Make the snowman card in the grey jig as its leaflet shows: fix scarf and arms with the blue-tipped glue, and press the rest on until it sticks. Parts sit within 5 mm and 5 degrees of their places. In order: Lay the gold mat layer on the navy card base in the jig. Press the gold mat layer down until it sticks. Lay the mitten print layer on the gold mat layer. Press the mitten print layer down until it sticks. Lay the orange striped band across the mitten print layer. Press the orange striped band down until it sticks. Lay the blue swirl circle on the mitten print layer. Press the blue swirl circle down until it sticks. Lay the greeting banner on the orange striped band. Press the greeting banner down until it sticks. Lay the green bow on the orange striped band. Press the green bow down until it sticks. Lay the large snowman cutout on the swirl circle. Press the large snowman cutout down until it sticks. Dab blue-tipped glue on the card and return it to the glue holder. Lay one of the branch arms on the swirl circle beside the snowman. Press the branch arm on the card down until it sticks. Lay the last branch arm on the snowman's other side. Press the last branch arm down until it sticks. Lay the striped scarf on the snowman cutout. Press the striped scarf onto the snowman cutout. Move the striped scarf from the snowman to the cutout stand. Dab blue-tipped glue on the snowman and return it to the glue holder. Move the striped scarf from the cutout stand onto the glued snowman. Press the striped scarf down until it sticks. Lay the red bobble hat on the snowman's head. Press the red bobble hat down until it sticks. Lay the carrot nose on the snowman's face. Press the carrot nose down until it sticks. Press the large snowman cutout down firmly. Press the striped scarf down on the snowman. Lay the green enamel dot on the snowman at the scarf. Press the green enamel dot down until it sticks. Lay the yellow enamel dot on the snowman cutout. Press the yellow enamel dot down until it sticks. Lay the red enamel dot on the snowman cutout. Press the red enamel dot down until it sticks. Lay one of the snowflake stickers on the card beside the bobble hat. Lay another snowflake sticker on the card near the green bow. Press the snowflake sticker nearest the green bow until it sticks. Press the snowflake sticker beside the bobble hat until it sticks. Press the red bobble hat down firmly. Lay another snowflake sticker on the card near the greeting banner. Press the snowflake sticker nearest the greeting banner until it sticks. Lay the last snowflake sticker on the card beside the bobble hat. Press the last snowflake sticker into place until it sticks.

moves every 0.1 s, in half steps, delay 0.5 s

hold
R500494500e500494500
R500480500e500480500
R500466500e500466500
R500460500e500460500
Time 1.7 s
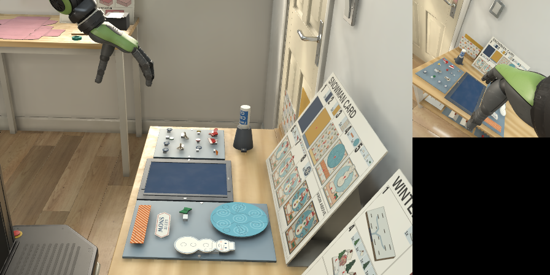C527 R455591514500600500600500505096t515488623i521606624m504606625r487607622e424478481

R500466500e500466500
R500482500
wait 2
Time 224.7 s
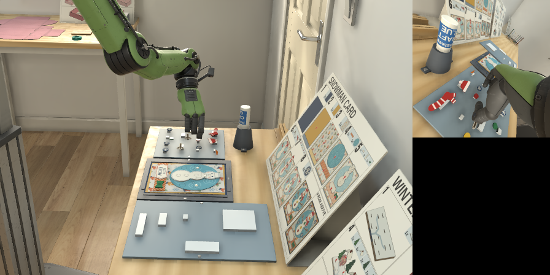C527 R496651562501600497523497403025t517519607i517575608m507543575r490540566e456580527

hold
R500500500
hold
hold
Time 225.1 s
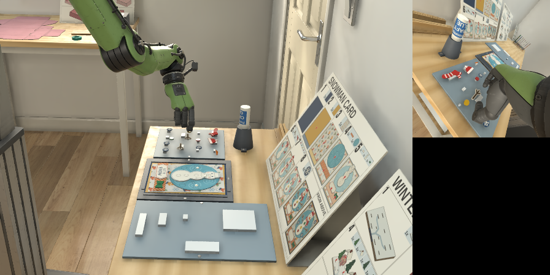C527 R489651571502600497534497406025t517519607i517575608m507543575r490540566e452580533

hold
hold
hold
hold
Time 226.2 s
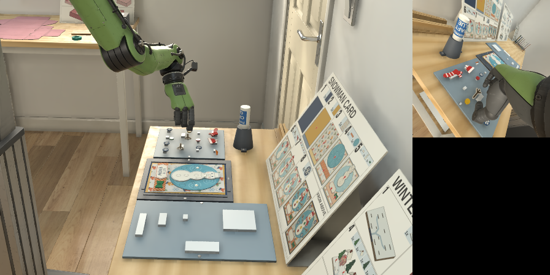C527 R489651572501600497534496406025t517519607i517575608m507543575r490540566e452580533

R500514500
R498508501500500500500
hold
R499500498498500501500
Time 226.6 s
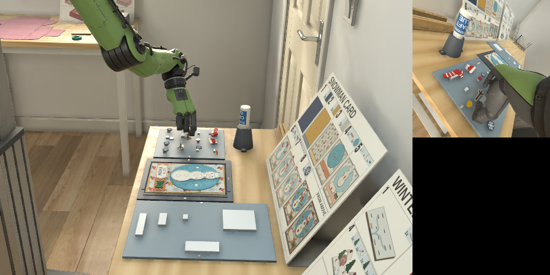C527 R491655570501600497534496406025t517519607i517575608m507543575r490540566e452580534

hold
hold
Rt500503500i500496500
Rt500504500i500495500
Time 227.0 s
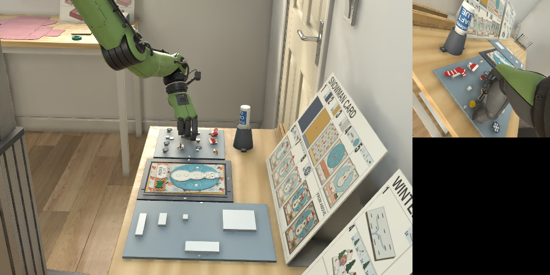C527 R492658569501600497534497406024t517520606i517575608m507543575r490540566e452579535

Ri500495500
Ri500495500
Rt500503500i500501500
Ri500501500
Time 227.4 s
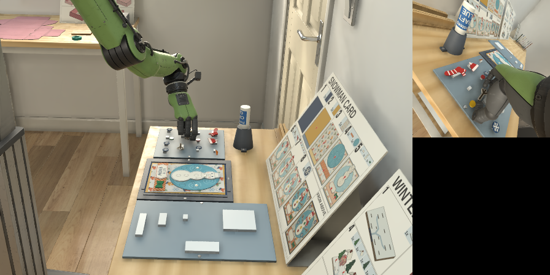C527 R492658569500600497534497406024t517520606i517575608m507543575r490540566e452579535

R500500500t501503500
Rt501503500
Rt500501500
Ri501497499m500500499
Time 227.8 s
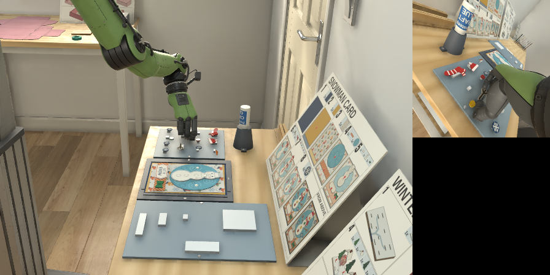C527 R492658569500600497534497406018t517523606i517570608m507543575r490540566e452579535

Rt500501499i501495498m500500497r500500497
R500502500t500502499
Rt500504499i500495499m500500497r500500497
Rm500500497r500500497
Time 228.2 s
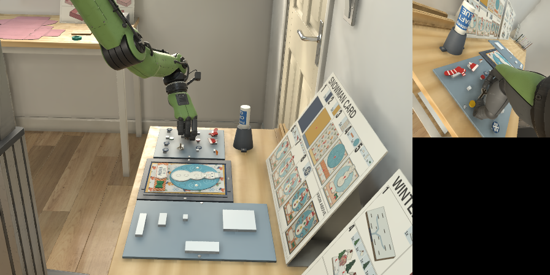C527 R491658569500600497534497406016t517526606i517571608m507543575r490540566e452579535

Rm500500497
R500500500m500500497r500500497
R500496500502500499500t501503499i501496499m500500497r500501497
R499490498500500497500t500503499m500500497
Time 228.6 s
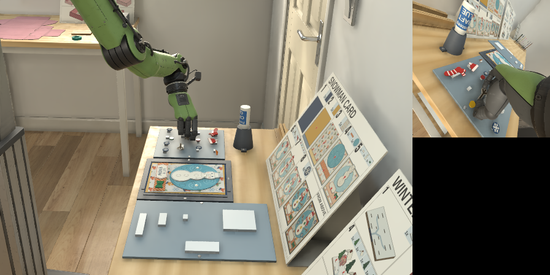C527 R492658569500600497534497406016t517525606i517570607m507543572r490540563e452579535

R499482498500500497500
R499478498500498497500t500502499i500497499m500501499r500501500
R500474500500498497500
R500474500500498497500m500501501r500500501
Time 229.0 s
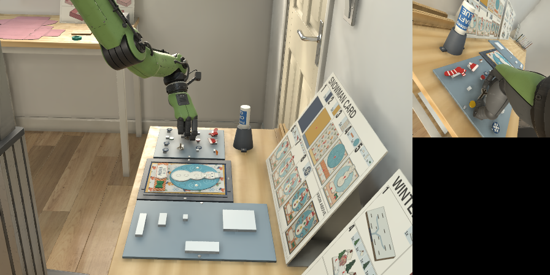C527 R492658569500600497534497406016t517525606i517570608m507543569r490540560e452579535

R500482500i500498499m500500501
Rm500500501
Rr500500501
hold
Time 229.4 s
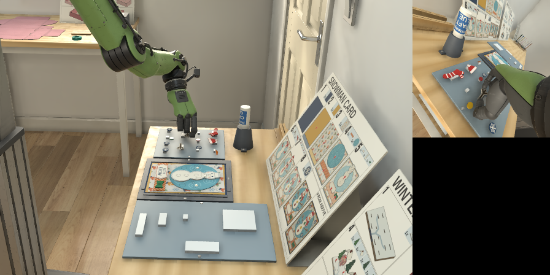C527 R491655569502600497534496406016t517525606i517570608m507544566r490541558e453580533

Rm500500501 B499500500
B493500500
B481500500
B467500500
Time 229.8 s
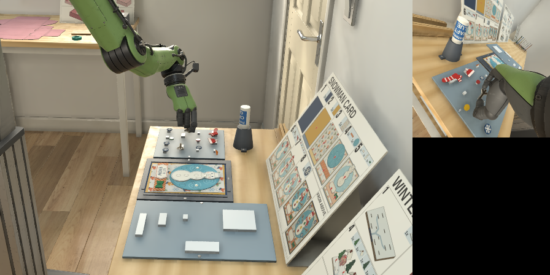C527 R491651569504600497535496407017t517525606i517570608m507544567r490542559e453580531

B455500500
B445500500
B438500500
B435500500
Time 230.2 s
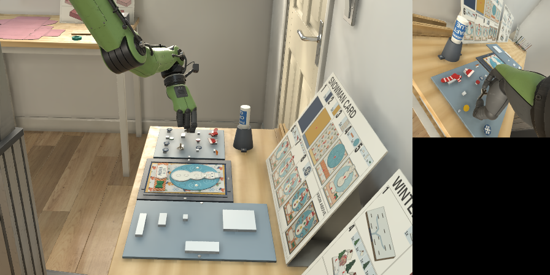C527 R491651568504600497535496407017t517525606i517570608m507544567r490542560e453580530

B435500500
B438500501
B444500501
B453500500
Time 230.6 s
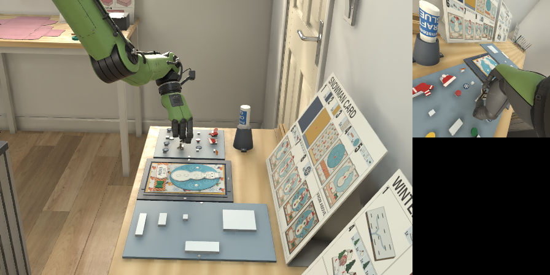C527 R488651548504600497535496406017t517525606i517570608m507544568r490542560e451580513

B465500500
B478500500
hold
hold
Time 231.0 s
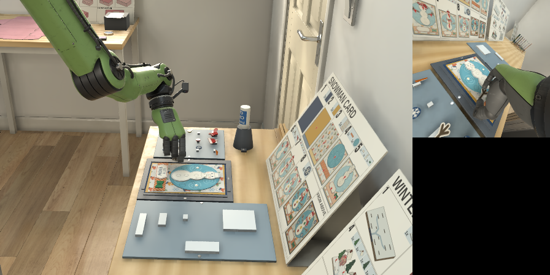C527 R485651522504600497535496407017t517525606i517570608m507544568r490542560e447580487

hold
hold
hold
hold
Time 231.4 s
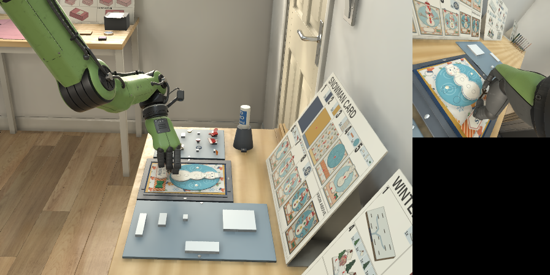C527 R483651509504600498535496407017t517525606i517570608m507544568r490542560e444580472

hold
R501500502
hold
hold
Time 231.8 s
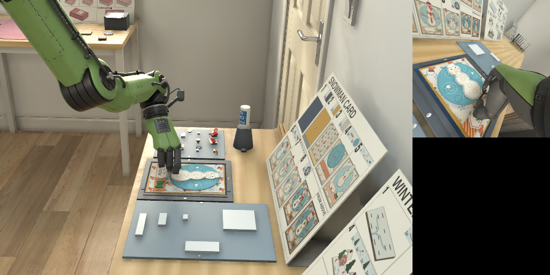C527 R483651510504600497535496407017t517525606i517570608m507544568r490542560e444580471

hold
hold
hold
R515498490502492499500
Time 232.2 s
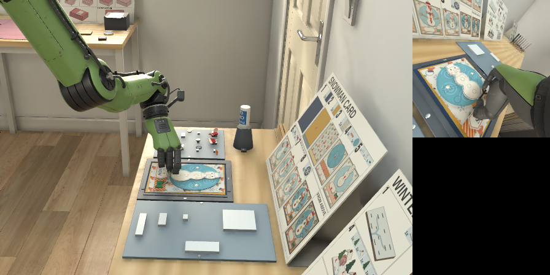C527 R483651510504600497535496407017t517525606i517570608m507544568r490542560e444580471

R531496478503484497500
R546496468503476495500
R552498466505470493500
R552504466503470495500
R543508471500474497500
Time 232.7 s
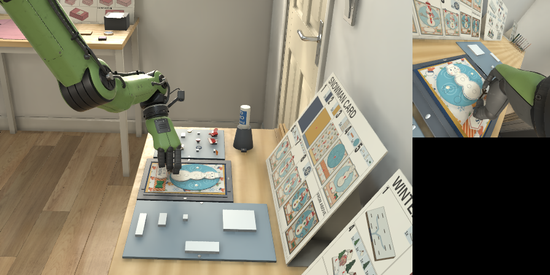C527 R483651510504600497535496407017t517525606i517570608m507544568r490542560e444580471

R528514481498484501500
R515518490497492503500
R506516498498498504500
R502512499497500503500
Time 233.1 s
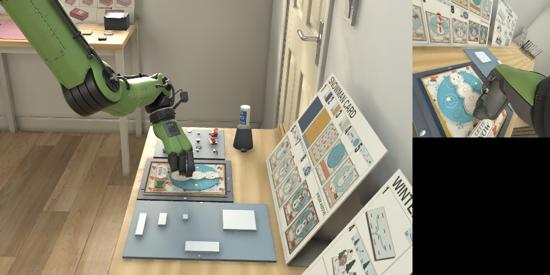C527 R491650504507600500549497413017t517525606i517570608m507544568r490542560e449578462

hold
R498502501498500501500
R498500501
hold
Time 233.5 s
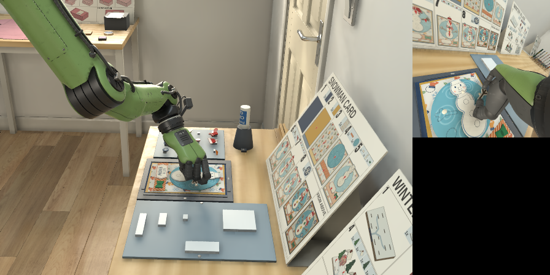C527 R498653500507600501560497420017t517525606i517570608m507544568r490542560e451577458

Rt500502500i500499500
Rt500501500
Rt500499500i500501500
Rt500497500i500502500
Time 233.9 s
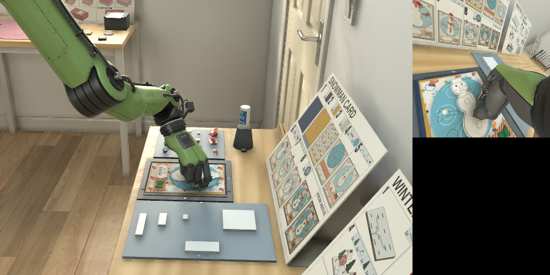C527 R498655500505600499560496420017t517525606i517570608m507544568r490542560e451577460

Rt500496500i500504500
Rt499495500m500500503r500499503
Rm500499505r500499504
Rr500499505
R500498500m500500503
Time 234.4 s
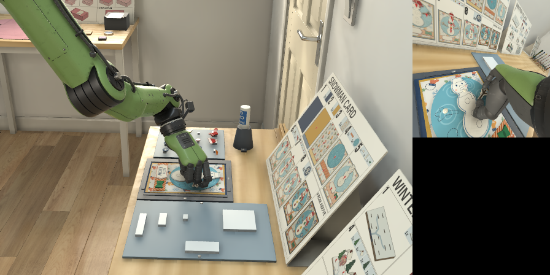C527 R498655500505600499560496420017t517525606i517570608m507544568r490542560e451577460

R497492500502498499500m500500502
R496486501503496497500r500500501
R487486506506494498500
R481488511507490499500
